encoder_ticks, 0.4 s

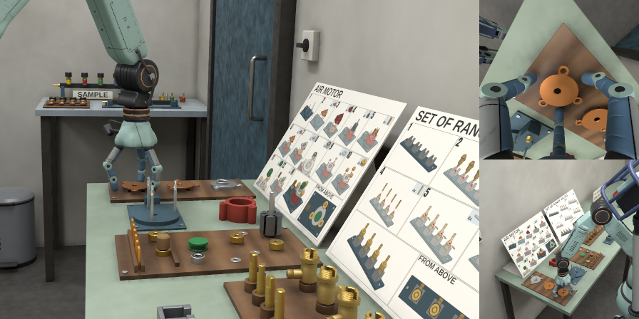R joints -33 27 118 -8 28 29, 341 234 15, 0 0 -100, 98 19 0, 79, tips 0 -48 147, 41 24 146, -41 24 146. Torso joints 277. Base. Camera 225 -1052 364, 27 94 -22, 96 -26 4
1676,2359,3392,1952,2371,2377,79,0,-48,147,41,24,146,-41,24,146,277,0,0,2048

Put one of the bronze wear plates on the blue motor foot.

1676,2361,3391,1955,2372,2374,46,0,-35,147,30,17,146,-30,17,145,277,0,0,2048
